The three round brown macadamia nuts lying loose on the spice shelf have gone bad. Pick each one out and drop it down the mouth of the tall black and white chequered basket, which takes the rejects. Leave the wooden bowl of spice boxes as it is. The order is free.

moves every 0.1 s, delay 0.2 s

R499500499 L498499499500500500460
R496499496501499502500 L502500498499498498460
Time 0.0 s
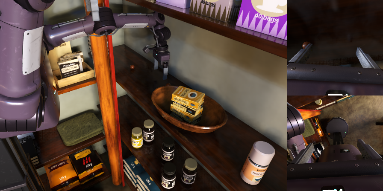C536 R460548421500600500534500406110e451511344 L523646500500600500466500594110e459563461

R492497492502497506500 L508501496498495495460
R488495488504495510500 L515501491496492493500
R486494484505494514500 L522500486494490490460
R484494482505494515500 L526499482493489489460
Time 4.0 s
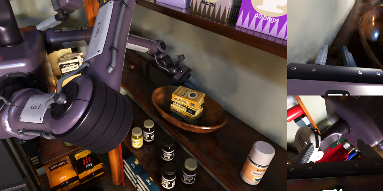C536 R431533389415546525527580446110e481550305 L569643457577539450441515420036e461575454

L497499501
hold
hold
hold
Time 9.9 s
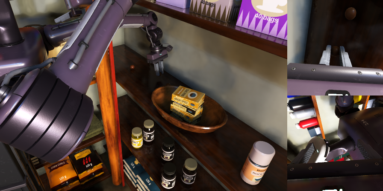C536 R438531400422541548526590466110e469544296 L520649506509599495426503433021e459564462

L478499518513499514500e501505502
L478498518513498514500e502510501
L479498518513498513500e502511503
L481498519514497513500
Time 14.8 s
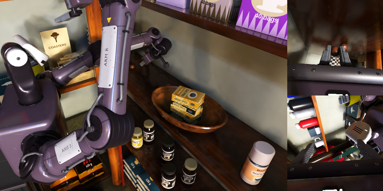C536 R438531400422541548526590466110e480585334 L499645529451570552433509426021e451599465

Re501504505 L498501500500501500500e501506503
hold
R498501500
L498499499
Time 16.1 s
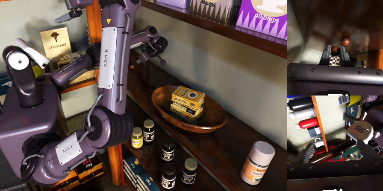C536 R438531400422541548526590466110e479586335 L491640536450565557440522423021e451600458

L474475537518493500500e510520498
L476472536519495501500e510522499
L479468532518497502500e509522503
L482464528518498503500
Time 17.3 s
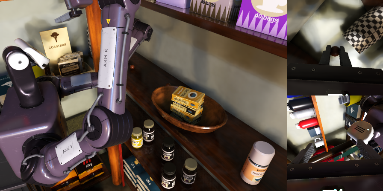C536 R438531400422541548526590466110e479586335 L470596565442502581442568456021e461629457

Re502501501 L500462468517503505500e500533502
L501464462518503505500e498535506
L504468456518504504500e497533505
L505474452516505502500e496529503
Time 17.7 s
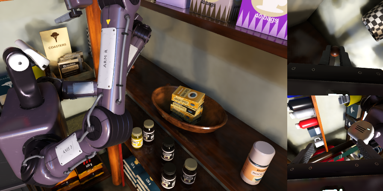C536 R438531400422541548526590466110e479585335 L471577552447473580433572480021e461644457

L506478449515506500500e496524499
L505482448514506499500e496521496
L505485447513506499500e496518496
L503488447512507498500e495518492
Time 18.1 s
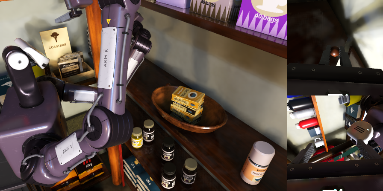C536 R438531400422541548526590466110e479586335 L474569533454456577431573500021e459656456

L497490448511509496500e495518487
L491491448511509494500e495516491
L483492451509510493500e495513497
L476494456507511492500e495512495
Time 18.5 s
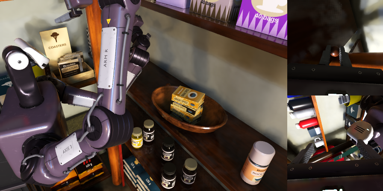C536 R438531400422541548526590466110e479586335 L474564509461445574436574522021e457664453

L466495466505511490500
L457496476503511488500
L450497486501511487500
L448499494500511487500
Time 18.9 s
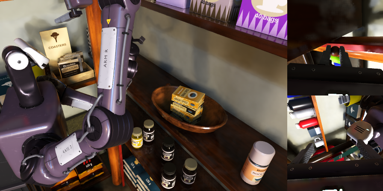C536 R438531400422541548526590466110e479586335 L463562492466443575451579538021e455669450

L447499505499511486500
L448499514498511485500e505491502
L450500521497511485500e508482513
L453500526497511486500e508478513
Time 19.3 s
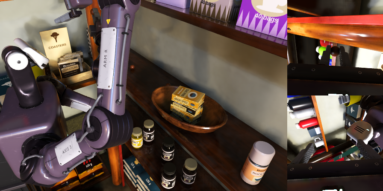C536 R438531400422541548526590466110e479586335 L441561491469450581476586544021e455668449

L456501531496511486500e508476506
L459502534496511485500
L463503536496511485500
L467504537496511486500
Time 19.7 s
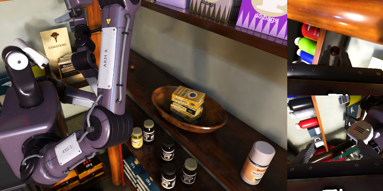C536 R438531400422541548526590466110e479586335 L421561503474461588503591542021e459657452

L471506538496511486500
L474507539495510485500
L479509538495510486500
L483511537495511486500e499467512
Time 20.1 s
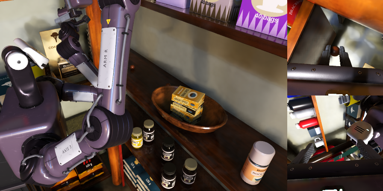C536 R438531400422541548526590466110e479586335 L408564520482471594529590533021e462641453

L487512536494511486500
L490513536494510486500
L494514534494510486500e495472506
L498516532493510486500e495473501
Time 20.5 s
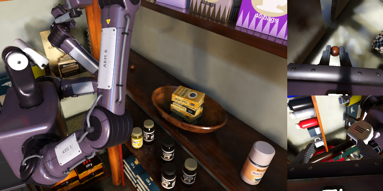C536 R438531400422541548526590466110e479586335 L401568536492482598552583520021e460626458

L504517529492510486500e495478503
L508518527492510487500
L511519526491509487500
L513519525491509488500e494484502
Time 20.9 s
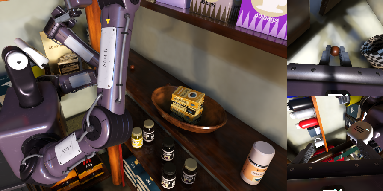C536 R438531400422541548526590466110e479586335 L402576550504493600570571502021e458615460

L515518521491508489500e494482494
L516516516491508490500e495485497
L513513512492506492500e496490502
L509510510494504494500e496491499
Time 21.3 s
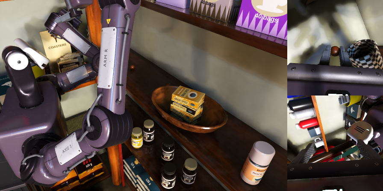C536 R438531401422541548526590466110e479586335 L409584561517505598581556483021e455607460

L505505505e497494495
Le500500496
L499499498500501500500
hold
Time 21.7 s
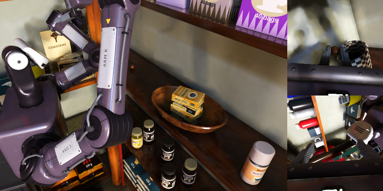C536 R438531401422541548526590466110e479586335 L412588565523511597584549475021e453604459

L499499499500500500500
hold
hold
hold
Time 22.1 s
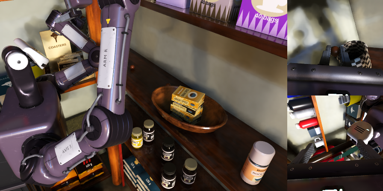C536 R438531400422541548526590466110e479586335 L412588564523511597583549475021e453604459

hold
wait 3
L507505500497503498500
L515512502494506496500e497493495
L519516506492508495500e492482490
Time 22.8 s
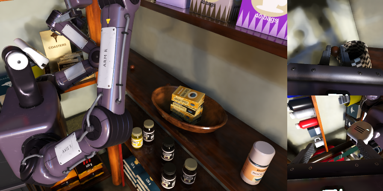C536 R438531400422541548526590466110e479586335 L415590565526513596583547471021e453603459

L521517509490509494500e485473491
L519517513488509493500e480469498
L516516518487508493500e476469505
L511513524488506494500e476475513
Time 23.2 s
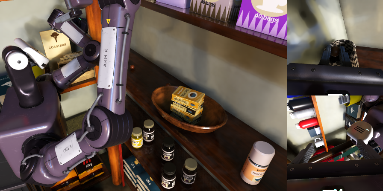C536 R438531400422541548526590466110e479586335 L423596569538523589583535456021e447592457

L507509526490503495500e482485521
L504506524492501497500e489494521
L502504518495500499500
L501501508498500499500
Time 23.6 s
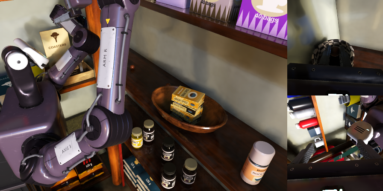C536 R438531401422541548526590466110e479586335 L427601581546535582582520446021e438584465

hold
hold
hold
L499499499
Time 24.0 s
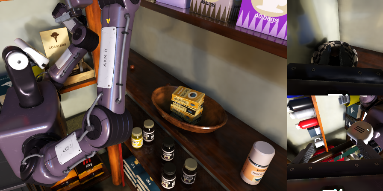C536 R438531401422541548526590466110e479586335 L428602583546535582582519446021e437584467

hold
hold
L499499499
hold
hold
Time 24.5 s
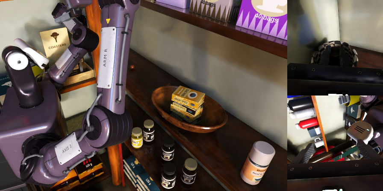C536 R438531401422541548526590466110e479586335 L428602583546535582582519446021e437584467

L499499499500500500519
hold
hold
hold
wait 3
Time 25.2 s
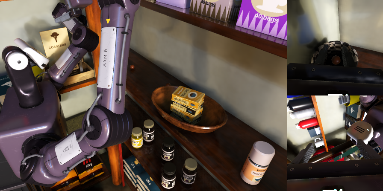C536 R438531401422541548526590466110e479586335 L428602583546535582582519446040e437584467

hold
hold
hold
L499498497
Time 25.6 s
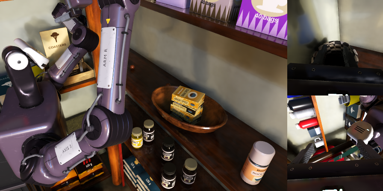C536 R438531401422541548526590466110e479586335 L427602583546535582582519446040e437584467

hold
hold
hold
L498495494503498503500
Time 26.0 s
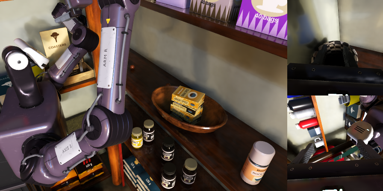C536 R438531401422541548526590466110e479586335 L427601583546535582582519446040e437584467

L495491488507497506500
L493486482511496508500
L490482480513494509500
L486480481513493510500
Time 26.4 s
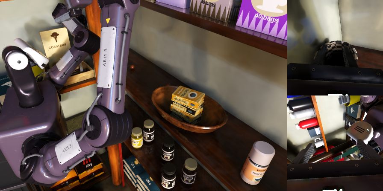C536 R438531401422541548526590466110e479586335 L426598579540531586582530451040e442587461

L482480484513493510500e517520485
L478480486513493511500e519526497
L475479488513493511500e518529507
L472478488513493511500e515528513
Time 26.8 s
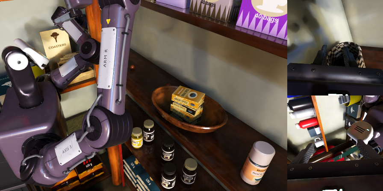C536 R438531400422541548526590466110e479586335 L419590571526518595580551468040e449596455

L470477486512493511500e510520511
L469476482511492511500e508517507
L470477477511491510500e509521507
L474478469511489511500e510523499
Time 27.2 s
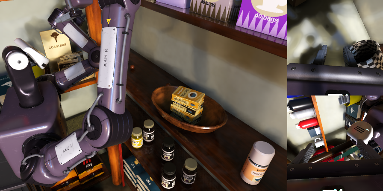C536 R438531401422541548526590466110e479586335 L405579564512501599571570491040e454604459

L480479462510489511500e512527496
L489481454509489511500e513535494
L497483450508489511500e513543495
L506485449508489510500e510548495
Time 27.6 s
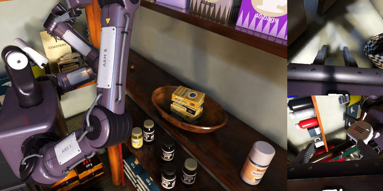C536 R438531400422541548526590466110e479586335 L398570546497487599558581513040e458616458

L513486450508490510500e508550493
L518487452508491510500e505548499
L522489453507491510500e501548499
L525491455507492510500e498544496
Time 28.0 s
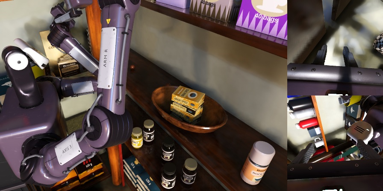C536 R438531400422541548526590466110e479586335 L405565524485474595541586530040e461635456

L528492456508494509500
L530495458508496508500
L533499459508497506500
L535505461509500504500
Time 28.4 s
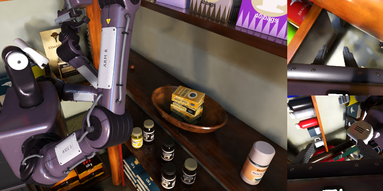C536 R438531400422541548526590466110e479586335 L417562507482462591528587542040e460653453

L536510464509504502500
L537516469508507499500
L539521474507510497500
L541525482505513496500
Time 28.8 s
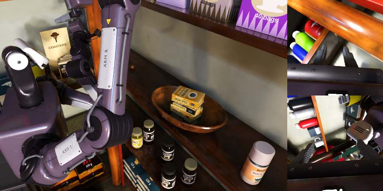C536 R438531400422541548526590466110e479586335 L433567491488450586528581551040e454671450

L543527491502514494500
L544528501499515493500
L545528509497516494500e484520503
L544527516495516494500e488514504
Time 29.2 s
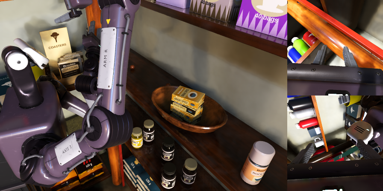C536 R438531400422541548526590466110e479586335 L452578486501447585545576547040e445685447

L543527520493515494500e491510502
L541526520491515494500e494506502
L540525520490515495500e496504500
L537524519489515496500e498502502
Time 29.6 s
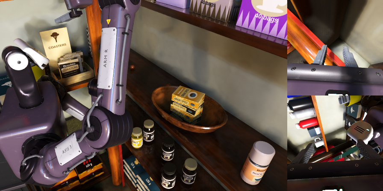C536 R438531400422541548526590466110e479586335 L472590494517455588560575527040e440690449

L535524517489515496500e499501502
L532524515488514496500e498502498
L530525512488513497500e499501500
L528524509488513497500
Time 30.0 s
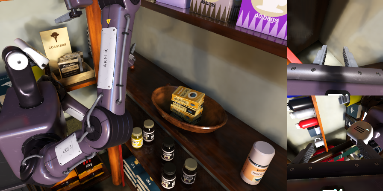C536 R438531400422541548526590466110e479586335 L489601501534468589568574500040e439691449

L526523507487513497500e500500498
L525522504487513498500e500499501
L524522502487513498500e500500503
L523522501487513498500e500501504
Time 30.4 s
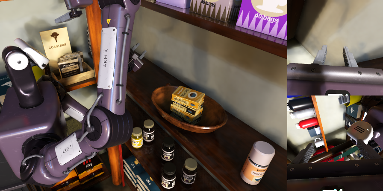C536 R438531400422541548526590466110e479586335 L501612504550483585568568473040e439691449

L522521500487513498500e499501502
L521520497487513498500e499500503
L521520495486513499500e499501501
L520519494486513499500e499501499
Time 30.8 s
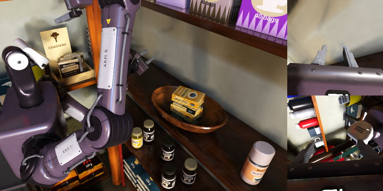C536 R438531400422541548526590466110e479586335 L513623504567500574561557445040e439691450

L520517494487512499500e498502503
L519517492487512499500e498503509
L517516491487513500500e497503512
L514515490487513501500e498502508
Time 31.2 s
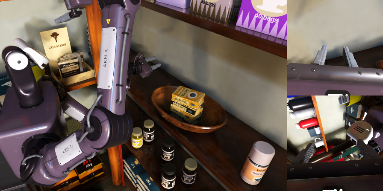C536 R438531400422541548526590466110e479586335 L522630501579511561551544426040e438692452

L512514488486512502500e500500499
L511513485487512503500e502498496
L509511484487512504500e504496497
L506511484487511506500e507493500
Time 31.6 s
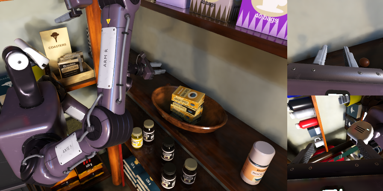C536 R438531400422541548526590466110e479586335 L528636496588524542534529411040e438692453

L503509483487511507500
L501507482488511508500
L499505481489510509500
L497503483490509509500
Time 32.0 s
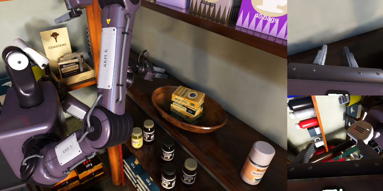C536 R438531400422541548526590466110e479586335 L530641488589540520516513402040e441689456

L496503486492508508500
L497501489494506506500
L497500492495504504500
L497499495497502502500
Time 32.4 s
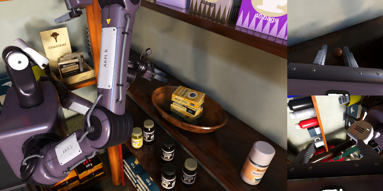C536 R438531400422541548526590466110e479586335 L530643482585552505504503400040e443685463

L498500498
hold
hold
hold
hold
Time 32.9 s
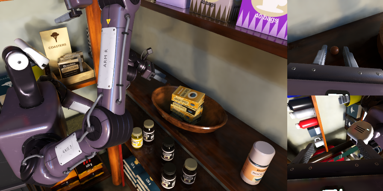C536 R438531400422541548526590466110e479586335 L529643481584554502502500400040e444684464

L499499501
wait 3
L502506500
L506514500
L509518499
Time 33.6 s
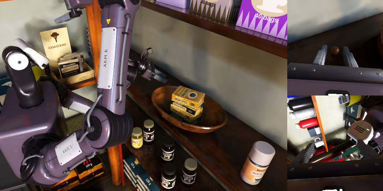C536 R438531400422541548526590466110e479586335 L530644481584553502502500400040e444684463

L509517499
L506514499
L504510500
hold
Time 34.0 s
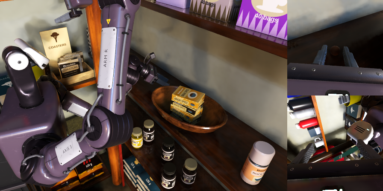C536 R438531400422541548526590466110e479586335 L534652481584554502502500400040e443686453

hold
L499499500
hold
L498499500500500500460
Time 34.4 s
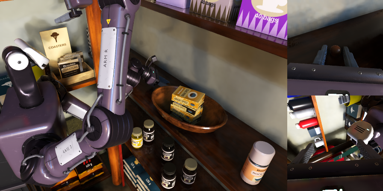C536 R438531400422541548526590466110e479586335 L535653481584553502502500400040e443686451

L498499500
hold
hold
hold
hold
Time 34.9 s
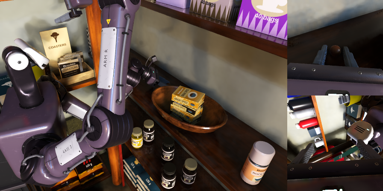C536 R438531400422541548526590466110e479586335 L535653481584554502502500400039e443686451

hold
hold
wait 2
L496491504503498497500
L494483508506495494500
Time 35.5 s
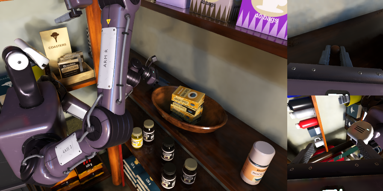C536 R438531400422541548526590466110e479586335 L535653481584554502502500400023e443686451

L493480511509492492500
L491479513511490491500
L490481514511489491500
L489484514512489491500e488511500
